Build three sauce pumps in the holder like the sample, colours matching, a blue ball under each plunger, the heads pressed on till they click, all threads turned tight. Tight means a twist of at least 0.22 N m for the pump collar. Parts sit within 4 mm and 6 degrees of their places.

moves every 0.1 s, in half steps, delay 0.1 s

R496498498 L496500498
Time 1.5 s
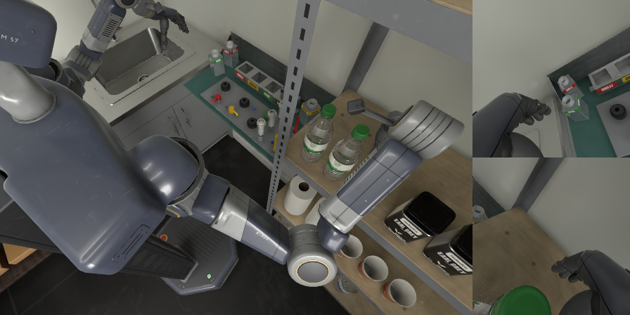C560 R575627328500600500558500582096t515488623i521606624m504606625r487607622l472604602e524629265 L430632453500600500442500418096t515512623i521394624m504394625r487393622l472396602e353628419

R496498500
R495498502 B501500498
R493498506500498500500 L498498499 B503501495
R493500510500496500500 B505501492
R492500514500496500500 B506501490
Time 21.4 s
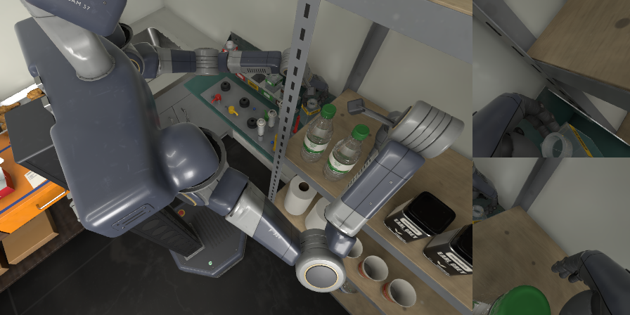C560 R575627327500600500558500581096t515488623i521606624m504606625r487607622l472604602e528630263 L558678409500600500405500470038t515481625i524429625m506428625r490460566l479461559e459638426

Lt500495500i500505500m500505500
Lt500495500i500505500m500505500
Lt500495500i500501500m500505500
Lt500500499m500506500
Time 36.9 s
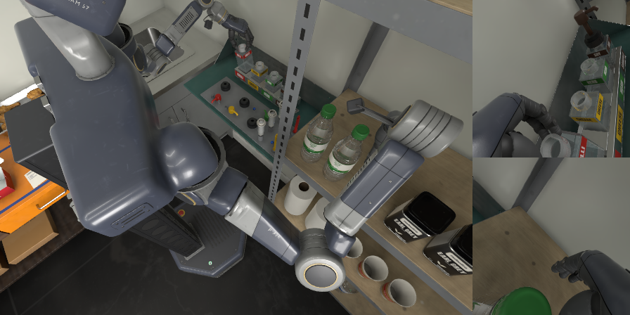C560 R574627328500600500558500581096t515488623i521606624m504606625r487607622l472604602e528630263 L491666482515599500402515514028t515476624i524435625m506433625r490457556l478458551e403647443

L489498500
L492500499
L496504498499500502500
L501506498500500504500
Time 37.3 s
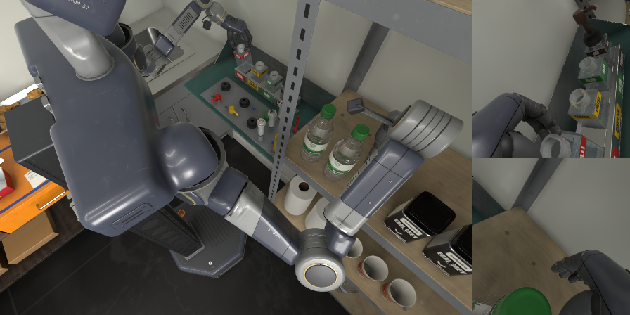C560 R574627328500600500558500581096t515488623i521606624m504606625r487607622l472604602e528630263 L489667482515599500402515514028t515476624i524435625m506433625r490457556l478458551e403648442

L505508498501500507500
L505508498501500507500
L503506499500500504500
L503504499500500504500
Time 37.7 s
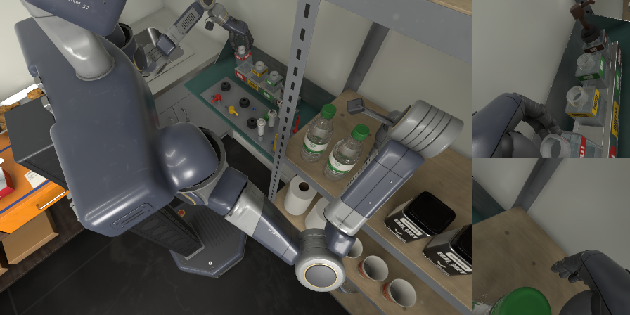C560 R575627328500600500558500581096t515488623i521606624m504606625r487607622l472604602e528630263 L491669482510599500402510514028t515477624i524435625m506433625r490457556l478458551e404647443

L505504498500500504500
L505504498499500506500
L504504500501500507500
L505504498502500505500
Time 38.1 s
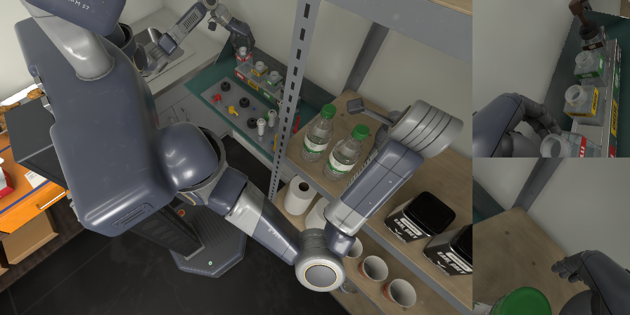C560 R574627328500600500558500581096t515488623i521606624m504606625r487607622l472604602e528630263 L492670482506600500401506514028t515477624i524435625m506433625r490457556l478458551e406645445

L503506497500500504500
L503506499
L503504499501500503500
L503504497501500503500
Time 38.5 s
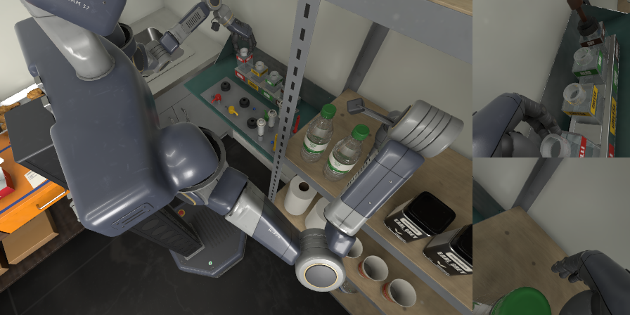C560 R574627328500600500558500581096t515488623i521606624m504606625r487607622l472604602e528630263 L493672482503600500401503514028t515477624i524435625m506433625r490457556l478458551e407645445

L505506498500500504500
L505506498
L501506498
L498508499
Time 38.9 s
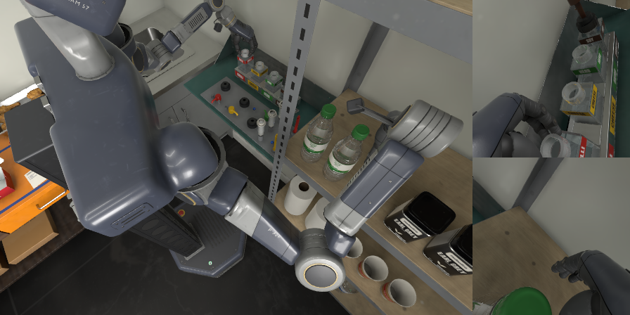C560 R574627328500600500558500581096t515488623i521606624m504606625r487607622l472604602e528630263 L494673482501600500401501514028t515477624i524435625m506433625r490457556l478458551e409644445

L496508498t502479495i498510497m500510497
L496508498
L498508499
L499508497
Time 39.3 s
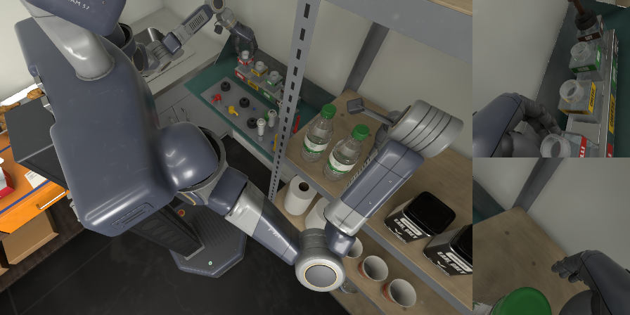C560 R574627328500600500558500581096t515488623i521606624m504606625r487607622l472604602e528630263 L494675482501600500401501514028t515477624i524435625m506433625r490457556l478458551e409645445

L499508497
L498506499
hold
hold
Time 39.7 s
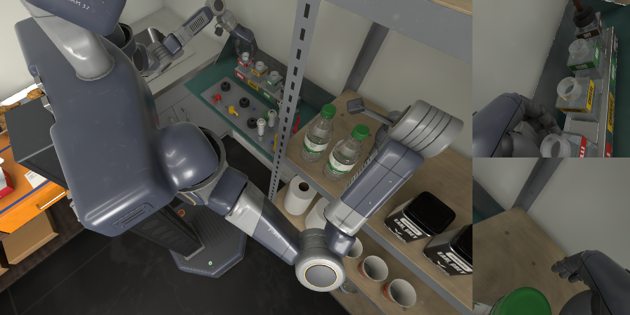C560 R574627328500600500558500581096t515488623i521606624m504606625r487607622l472604602e528630263 L494677482501600500401501514028t515477624i524435625m506433625r490457556l478458551e409646444

Lt501489498i499505499m500505499
Lt501500500i500501500m500501500
Lt500502500i500499500m500499500
L496498498t500503500i500497500m500497500
L497484497t500503500i500496500m500496500
L500468491t500507500i500490500m500492500r500501502l500501501e498486510
L505462460i500489500m500491500r500502506l501503503
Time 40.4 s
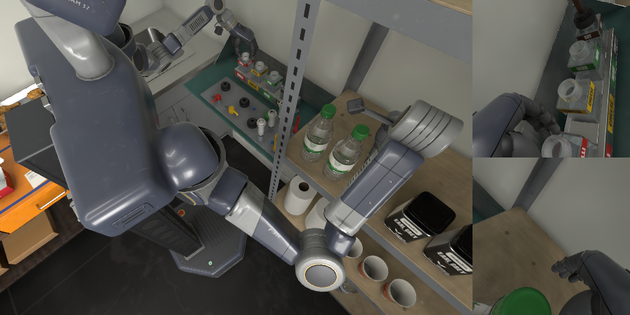C560 R574627328500600500558500581096t515488623i521606624m504606625r487607622l472604602e528630263 L494674481501600501401501514038t515481625i524429626m506428626r490457556l478458551e408645445

L507468426r500501504l500502504
L510480404r500503504l501502506
L513492394499500502500r500501505
L514496392l501500504e499524478
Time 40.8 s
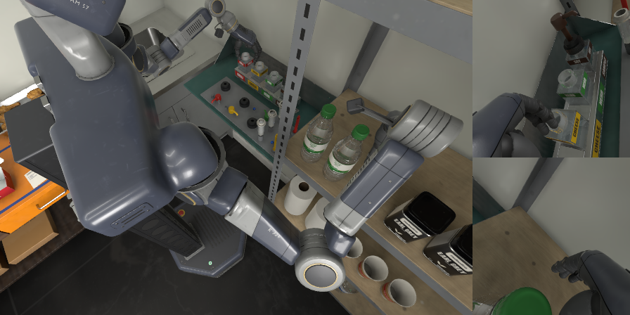C560 R574627328500600500558500581096t515488623i521606624m504606625r487607622l472604602e528630263 L497669462501600500401501514050t515486624i524421625m506421626r490461562l479461557e407650441

L515496395l500500502e503522479
L513496394r500500502l500500502e507522479
L514498392e514520480
L513496394r500500501e519518482
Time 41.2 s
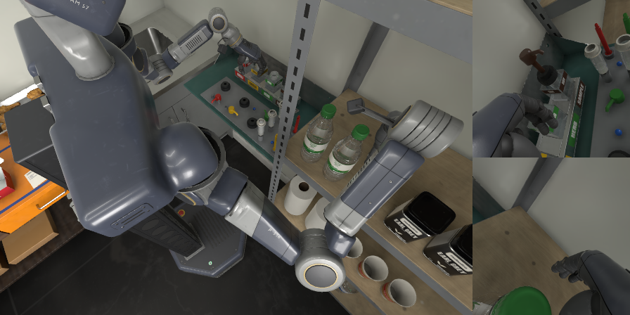C560 R574627328500600500558500581096t515488623i521606624m504606625r487607622l472604602e528630263 L500669439500600501401500514051t515486624i524421625m506421626r490460566l479461559e408655436

L513496394e523516484
L513496394500498500500e529512485
L513496394e534508487
L513498394
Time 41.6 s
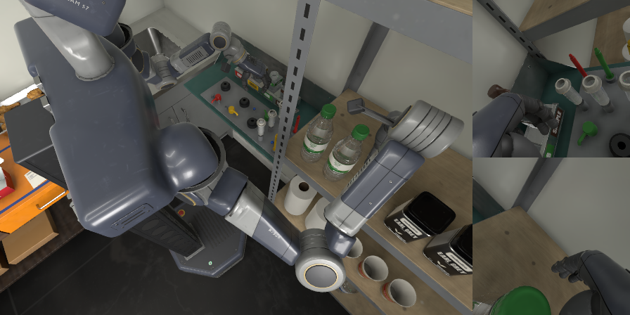C560 R575627328500600500558500581096t515488623i521606624m504606625r487607622l472604602e528630263 L504668415500600501401500513051t515486624i524421625m506421626r490460566l479461560e413658433

L511498393499500502500
L511496398
L511496406
L508498429
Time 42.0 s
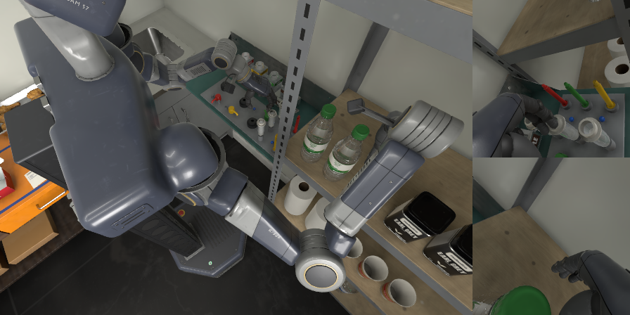C560 R575627327500600500558500581096t515488623i521606624m504606625r487607622l472604602e528630263 L507667393499600501401499513051t515486624i524421625m506421626r490460566l479461560e425658429

L503498455
L498498479
hold
hold
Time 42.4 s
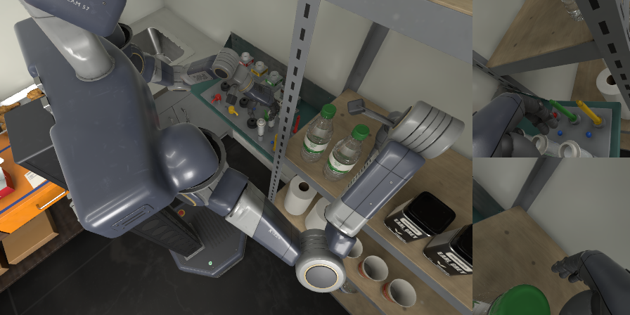C560 R575627327500600500558500581096t515488623i521606624m504606625r487607622l472604602e528630263 L507667386499600501401499513051t515486624i524421625m506421626r490460566l479461560e428658428

hold
hold
L498500499
L498506499t500495500i500505500m500505500
L498518499498500499500
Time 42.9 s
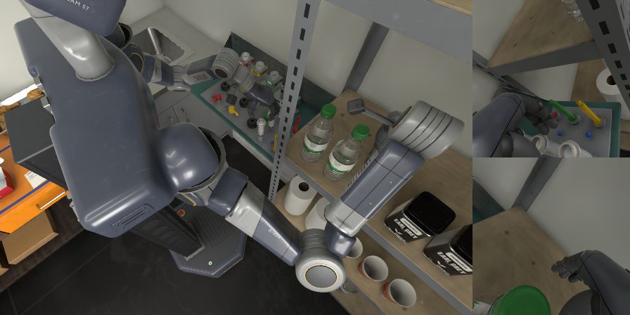C560 R575627327500600500558500581096t515488623i521606624m504606625r487607622l472604602e528630263 L508668386499600500401499513049t515486625i524421625m506421626r490460566l479461560e428658428

L497528501t500495500i500505500m500506500e477512492
L496532500t500495500i500505500m500506500e477512492
L496524500t500496500i500505500m500506500
Lt500496500i500505500m500506500
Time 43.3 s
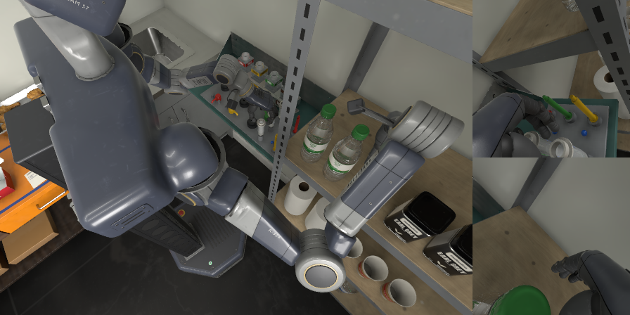C560 R574627327500600500558500581096t515488623i521606624m504606625r487607622l472604602e528630263 L507674386500600500401500513035t515479625i524428626m506429626r490460566l479461560e424661426

L498502499t500496500i500505500m500506500
L498500499t500495500i500505500m500506500
Lt500495500i500506500m500506500
Lt500495500i500506500m500506500
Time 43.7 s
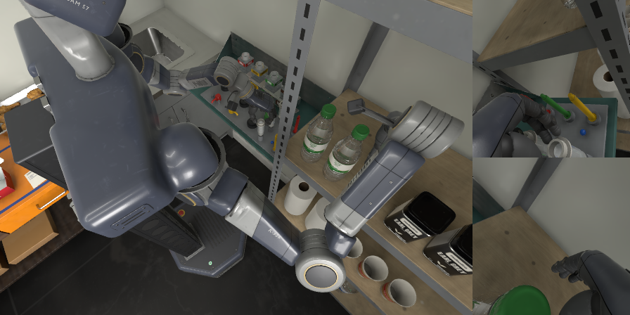C560 R575627327500600500558500581096t515488623i521606624m504606625r487607622l472604602e528630263 L508674386500600500401500513025t515475625i524435626m506436626r490460566l479461560e424661426

Lt500497500i500506500m500500499
Lt500499500i500506500
Li500506500
Lt500496499i500502499m500501500
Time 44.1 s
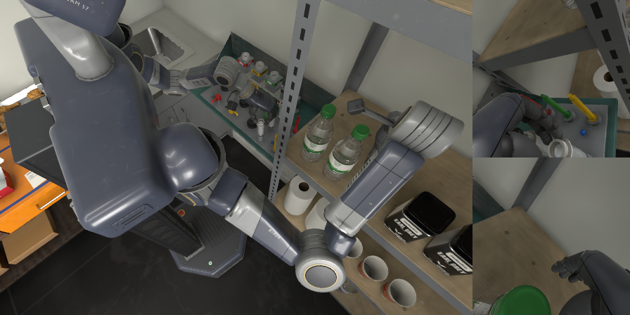C560 R575627327500600500558500581096t515488623i521606624m504606625r487607622l472604602e528630263 L508674386500600500401500513022t515475625i524440626m506436625r490460566l479461560e424661426

Lt501488497i499504498m500504499r500499499l500500499
Lt501481495i498506497m500507498r500500497l501500497
Lt502479494i498509497m500509496
Lt502481495m499510496r500500497
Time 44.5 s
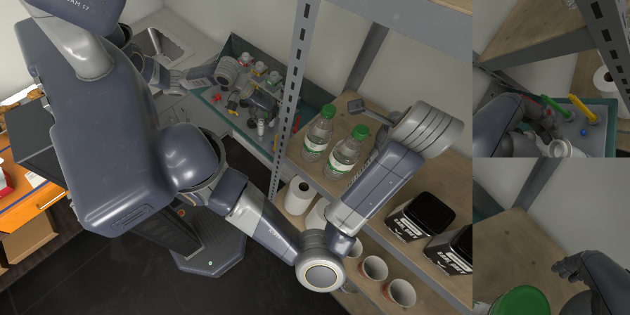C560 R575627327500600500558500581096t515488623i521606624m504606625r487607622l472604602e528630263 L508674386500600500401500513020t515473624i524440625m507436626r491460564l479461557e424661426

L497498501r500500497l501500497
L497484501
L497468501r500500497
L495456502r499500497l500500498
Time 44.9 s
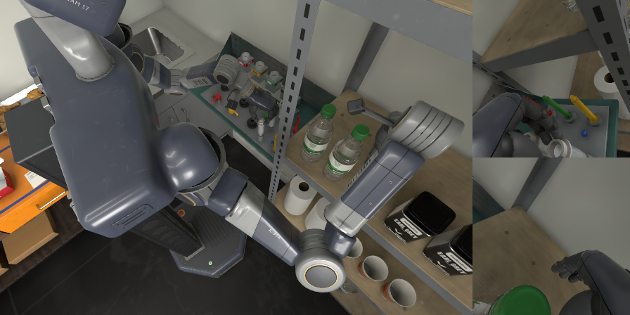C560 R575627327500600500558500581096t515488623i521606624m504606625r487607622l472604602e528630263 L508671386500600500401500513019t515472625i524440626m506436626r491460560l480461555e426660427

L497452507
L498454534
L499460565r500499498l500499498
L498464591e480476535
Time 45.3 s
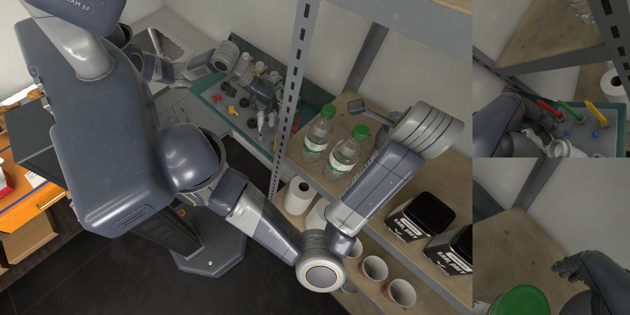C560 R575627327500600500558500581096t515488623i521606624m504606625r487607622l472604602e528630263 L508661393500600500401500513019t515472625i524440626m506436626r490460558l479461553e428655432

L498468602e475474537
L500468603
L500468601m500511495r500498499l500499499
L500468603
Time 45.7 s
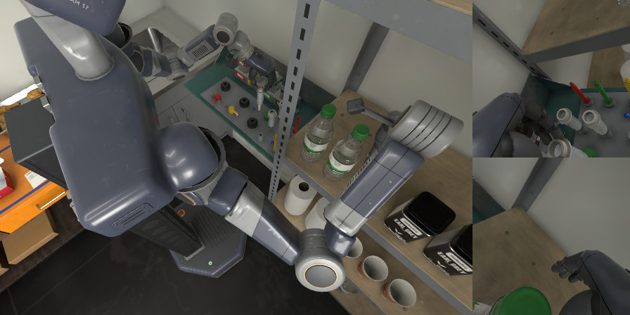C560 R574627328500600500558500581096t515488623i521606624m504606625r487607622l472604602e528630263 L508654416500600499401500513019t515472625i524440626m506436626r490459557l479460551e424650439

L500470603
L501470604
L501468604500500500500
L500468601e499456530
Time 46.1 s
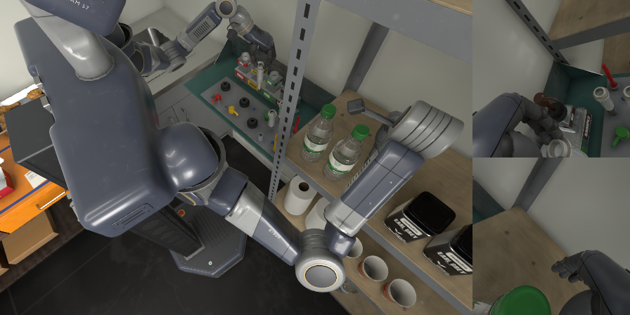C560 R574627328500600500558500581096t515488623i521606624m504606625r487607622l472604602e528630263 L509648439499600499401499513019t515472625i524440626m506436626r490458556l478459551e422643445

L499468600
L499470598
L499476590
L501490566
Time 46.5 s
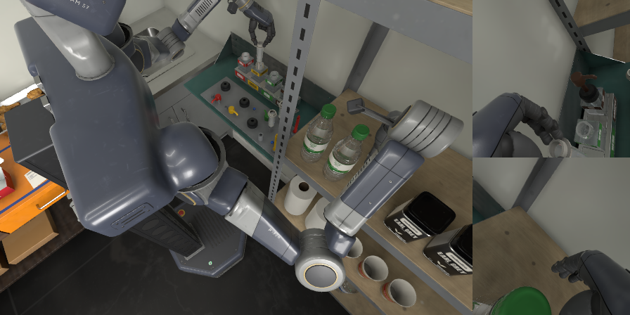C560 R574627328500600500558500581096t515488623i521606624m504606625r487607622l472604602e528630263 L510642461499600499401499513019t515472625i524440626m506436626r490458556l478459551e423633450

L499504541
L498508519
hold
L497500497500500500500
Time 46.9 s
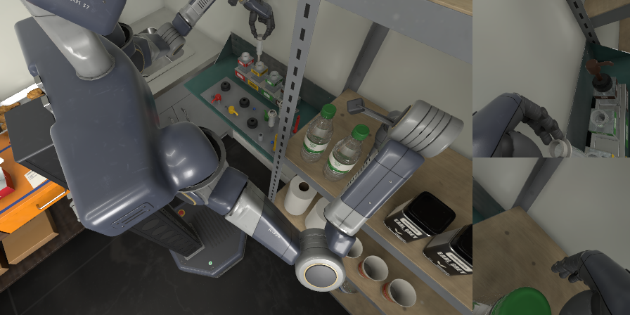C560 R574627328500600500558500581096t515488623i521606624m504606625r487607622l472604602e528630263 L510643467499600499401500513019t515472625i524440626m506436626r490458556l478459551e423632451

hold
hold
L498498499
L498504499
L497514497501500498500
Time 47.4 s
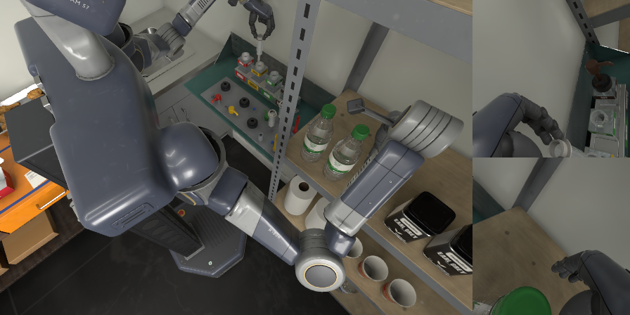C560 R574627328500600500558500581096t515488623i521606624m504606625r487607622l472604602e528630263 L510643466499600499401499513019t515472625i524440626m506436626r490458556l478459551e424632451

L495526496502500496500
L495536496503500493500
L497542497
L496544498502500496500
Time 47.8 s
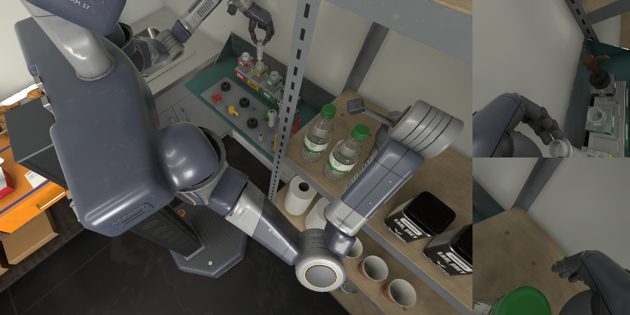C560 R574627328500600500558500581096t515488623i521606624m504606625r487607622l472604602e528630263 L510651465503600501401503513019t515472625i524440626m506436626r490458556l478459551e421639448

L496538498t503483495m500512495r499499500l500499500e489518491
L498530499
L498520499
hold
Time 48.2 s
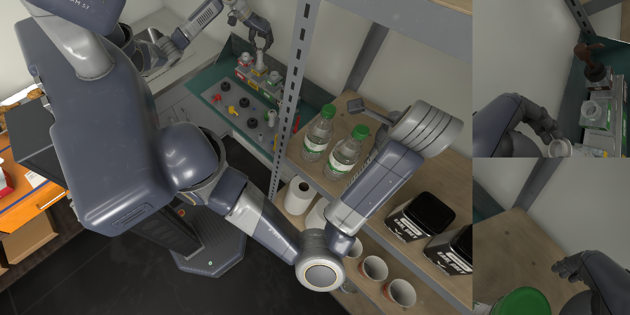C560 R574627328500600500558500581096t515488623i521606624m504606625r487607622l472604602e528630263 L510658465504600501401503513019t516472625i524440626m506436626r490457556l478458551e419642446

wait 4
L497498501
hold
hold
L496498498
hold
hold
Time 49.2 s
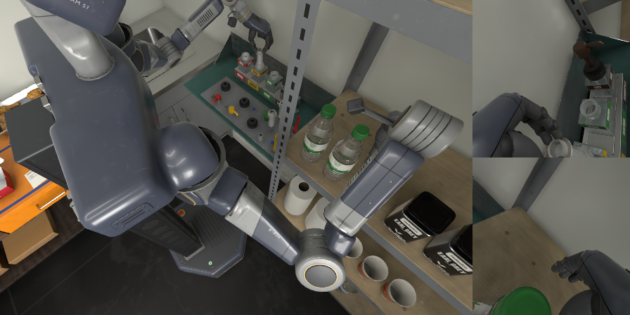C560 R574627328500600500558500581096t515488623i521606624m504606625r487607622l472604602e528630263 L510658466504600501401503513019t516472625i524440626m506436626r490457556l478458551e419642446

L498502499
L498504499502500501500
L498506499
L498508499
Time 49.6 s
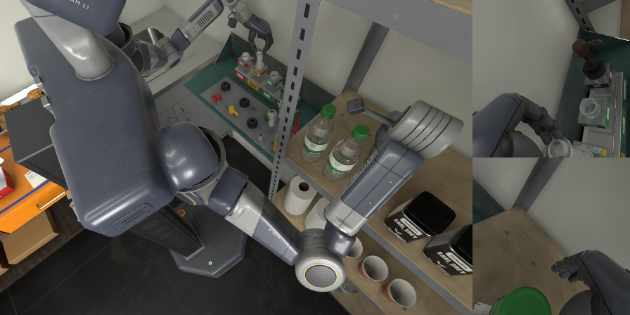C560 R574627328500600500558500581096t515488623i521606624m504606625r487607622l472604602e528630263 L510659466503600502401503513019t516472625i524440626m506436626r490457556l478458551e419643446

L498510499
L496512498
L496512498m499512494
L498510499
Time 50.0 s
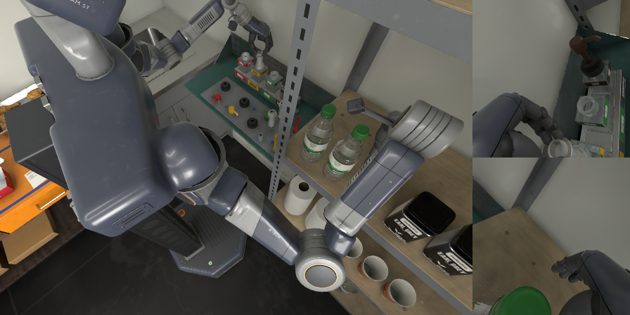C560 R574627328500600500558500581096t515488623i521606624m504606625r487607622l472604602e528630263 L510661466503600502401503513019t516472625i524440626m506436626r490457556l478458551e418644445

L497508501
L498510499
L498510499
L498510499
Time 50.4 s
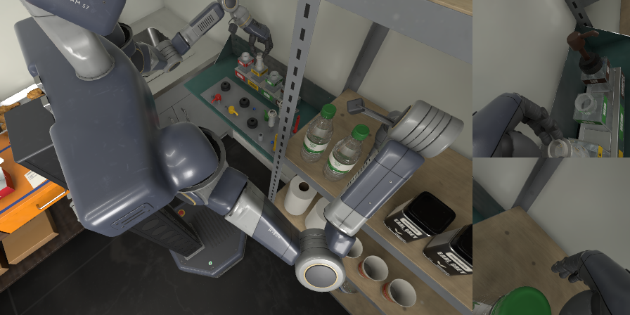C560 R574627328500600500558500581096t515488623i521606624m504606625r487607622l472604602e528630263 L510664466503600502401503513019t516473625i524440626m506437625r490457556l478458551e418645444

L496510498
L496510498
L498510499
L498510499t501482495
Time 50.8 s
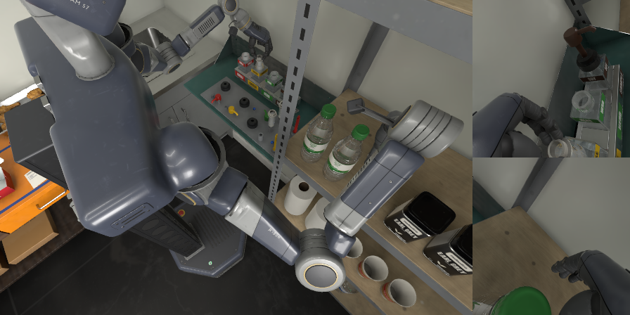C560 R574627328500600500558500581096t515488623i521606624m504606625r487607622l472604602e528630263 L510666466503600502401503513019t516473625i524440626m506437625r490457556l478458551e418646443

L498510499
L498510499
L496510498
L496510498
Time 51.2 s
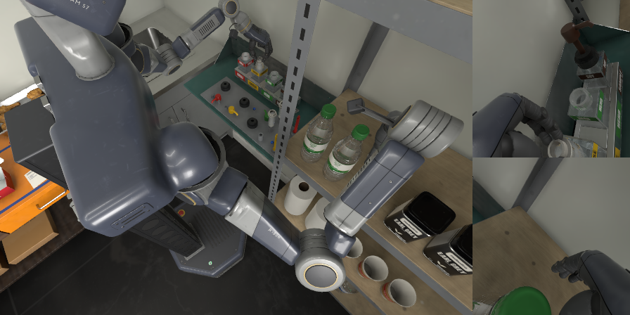C560 R574627328500600500558500581096t515488623i521606624m504606625r487607622l472604602e528630263 L510669466503600502401503513019t516473625i524440626m506437625r490457556l478458551e417648442

L497510501
L497510501
L498510499
L498510499
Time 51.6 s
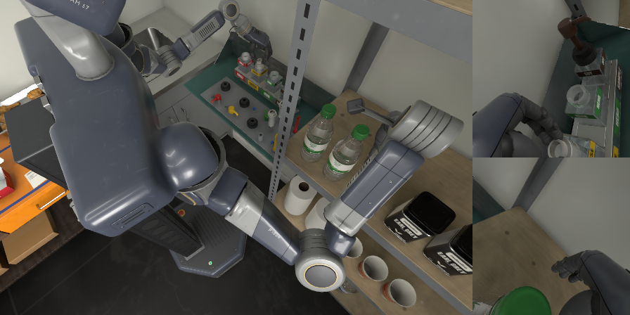C560 R574627328500600500558500581096t515488623i521606624m504606625r487607622l472604602e528630263 L510671466503600502401503513019t516473625i524440626m506437625r490457556l478458551e417649441

Lt500483495m500512494
hold
hold
Lt501491498i499504499m500506497
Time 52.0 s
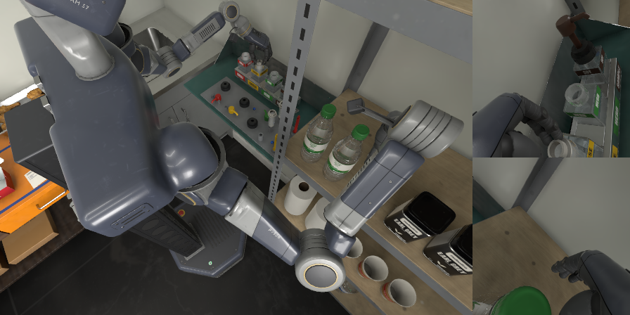C560 R574627328500600500558500581096t515488623i521606624m504606625r487607622l472604602e528630263 L510672466503600502401503513019t514473625i524441625m506437625r490457556l478458551e417649441

L498498499t501500500i500499500m499500500
Lt501501500i500498500m500498500
L496496498t501503500i500497500m500497500
L497484497t500504500i500497500m500495500
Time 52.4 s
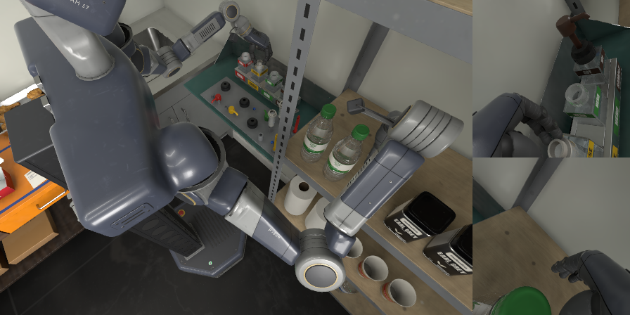C560 R574627328500600500558500581096t515488623i521606624m504606625r487607622l472604602e528630263 L510672466503600502401503513023t515475625i524438626m506435625r490457556l478458551e417649441

L497472488t500507500i500489500m500492500r500501502l500501501
L497474457500498500500t500512500i500483500m500487500r500500504l501503503e496500500
L496484426500496500500t500508500r500502506l500501504
L494494405499494502500r500501503l501502504
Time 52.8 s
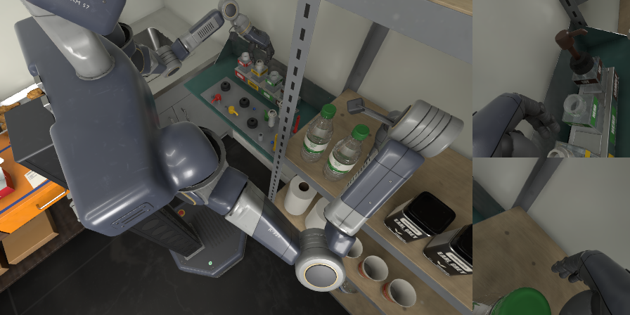C560 R574627328500600500558500581096t515488623i521606624m504606625r487607622l472604602e528630263 L509667457503600502401503512047t515485625i524423626m506423625r490458560l478460553e416650440

L496498397499492502500m501498500r501503504l501501505
L501500395497492501500r500502503l501501504
L505500397497492501500r500501503l500500503
L508498399499492502500r500500502e521514483
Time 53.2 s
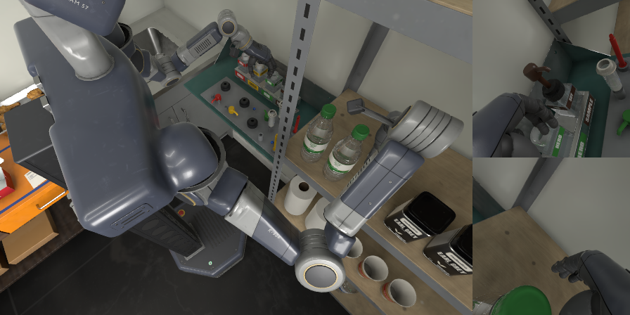C560 R574627327500600500558500581096t515488623i521606624m504606625r487607622l472604602e528630263 L510667434502600501400502506050t515486625i524420626m507421625r490461564l479461558e417656434

L513500398499492502500l500500501e528508486
L519500399499492502500r500499501e537504486
L521498400499492502500e546500486
L523500405497492501500e550498485
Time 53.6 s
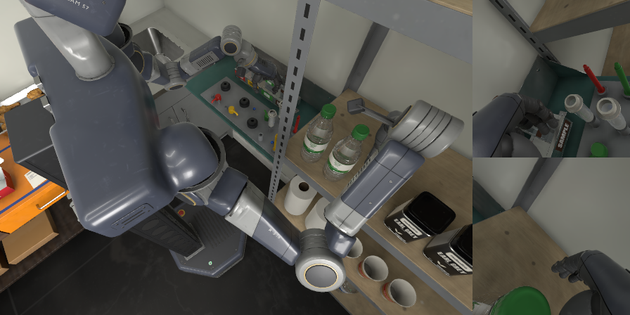C560 R575627328500600500558500581096t515488623i521606624m504606625r487607622l472604602e528630263 L514667412500600501400500499050t515486625i524420626m507421625r490460565l478461559e424657431

L523500414497494501500r500500501e550496485
L518498436500496500500e540494489
L510498458500498500500
L502500481
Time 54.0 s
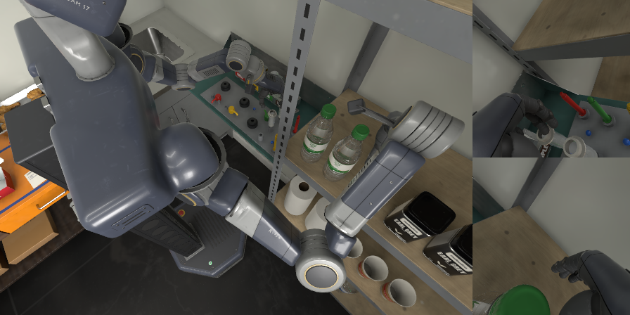C560 R575627327500600500558500581096t515488623i521606624m504606625r487607622l472604602e528630263 L518667397500600500400500496050t515486625i524420626m507421625r490460566l478461559e433656428

hold
hold
L497498501
L498500499t500496500i500505500m500504500
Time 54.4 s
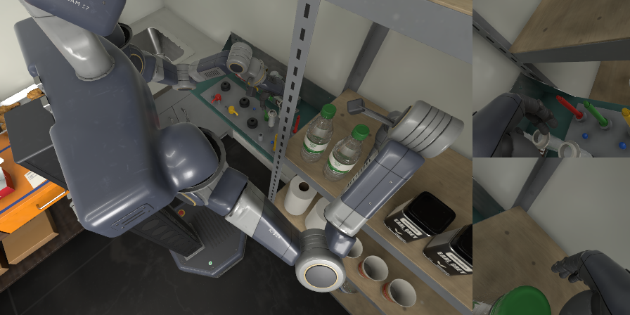C560 R574627328500600500558500582096t515488623i521606624m504606625r487607622l472604602e528630263 L518667397500600500400500496050t515486625i524420626m507421625r490460566l478461559e433656428

L498512499t500495500m500505500
L496526500t500495500i500505500m500505500
L495530502t500495500i500506500m500505500
L496528500t500495500i500506500m500505500
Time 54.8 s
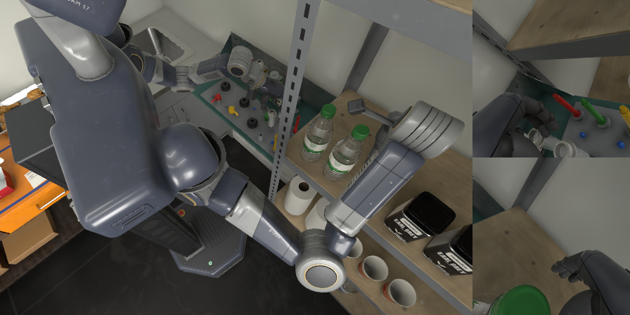C560 R575627327500600500558500581096t515488623i521606624m504606625r487607622l472604602e528630263 L518672396500600500400500496039t515481625i524426626m507426625r490460566l478461559e431659426

L497516501i500506500m500505500
L497506501t500495500i500506500m500505500
Lt500495500i500506500m500505500
Lt500495500i500506500m500505500
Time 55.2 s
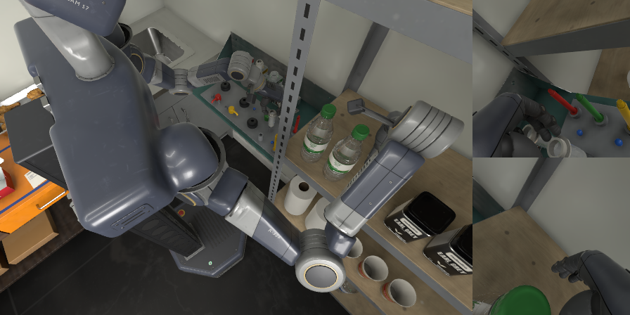C560 R575627327500600500558500581096t515488623i521606624m504606625r487607622l472604602e528630263 L518674396500600500400500496027t515475625i524434626m507433625r490460566l478461559e430660425

Lt500494500i500507500m500505500
Lt500499500i500501500m500505500
Lt500495499i499503499m500502499
Lt501488497i499505498m499504498r500500498l501499498
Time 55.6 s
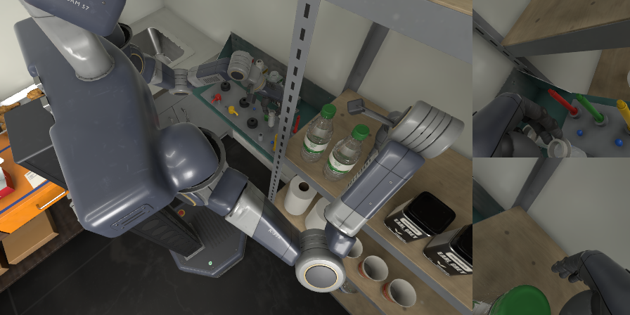C560 R575627327500600500558500581096t515488623i521606624m504606625r487607622l472604602e528630263 L518674396500600500400500496023t515474625i524437626m507436626r490460566l478461559e430660425

Lt501483495i499508497m499507496r500500497
Lt501487496i499506498m500507497l501499497
Lt501487497i499507498m500508497r500500497
Lr500500497l500500498
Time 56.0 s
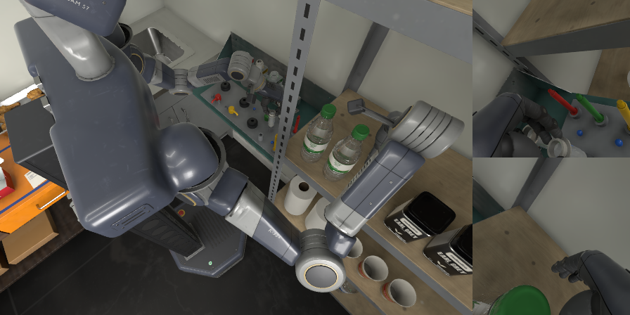C560 R575627327500600500558500581096t515488623i521606624m504606625r487607622l472604602e528630263 L519674396500600500400500496020t515472624i524439625m506435626r490460563l479460557e430660425

Lt501487497m500509497r500500497l500500498
Lt501486496r500500497l500500498
Lr500500497l500499498
Lt501485496i498507498l500499498
